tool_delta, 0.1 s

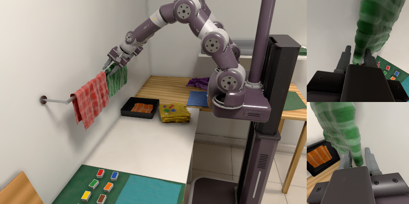R -190 365 1235, -67 71 20, -68 -70 21, 34. L -246 366 1039, -67 71 20, 69 70 -20, 34. Base. Camera 1565, -2 48 88, 100 5 0

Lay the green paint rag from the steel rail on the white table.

R500500500499500500496 L500500500500500500496 B500500500
